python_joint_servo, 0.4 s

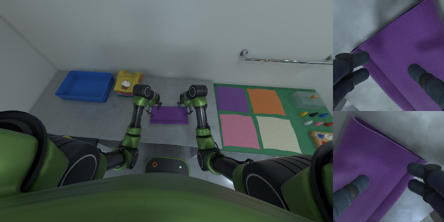R joints -13 8 108 21 -94 159, 483 -82 63, -24 -1 -97, -71 -68 19, 45, tips 0 -32 145, 12 30 146, -12 31 146. L joints -8 4 113 21 -94 159, 466 121 63, -24 -2 -97, 77 -61 -18, 46, tips 0 32 145, 12 -31 147, -12 -31 146. Torso joints 598. Base. Head 5 62. Camera 98 6 784, 46 4 -88, 9 -100 0
right.servo_j([-0.226, 0.147, 1.889, 0.362, -1.633, 2.776])
right.gripper.move(0.045)
right.move_thumb(0.000, -0.032, 0.145)
right.move_index(0.012, 0.030, 0.146)
right.move_middle(-0.012, 0.031, 0.146)
left.servo_j([-0.136, 0.072, 1.980, 0.372, -1.642, 2.781])
left.gripper.move(0.046)
left.move_thumb(0.000, 0.032, 0.145)
left.move_index(0.012, -0.031, 0.147)
left.move_middle(-0.012, -0.031, 0.146)
torso.move(0.598)
base.move(0.000, 0.000, 0.000)
head.move(0.089, 1.083)

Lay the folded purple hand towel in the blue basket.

right.servo_j([-0.179, 0.080, 1.972, 0.528, -1.640, 2.529])
right.gripper.move(0.046)
left.servo_j([-0.086, -0.015, 2.080, 0.508, -1.625, 2.570])
left.move_index(0.012, -0.031, 0.146)
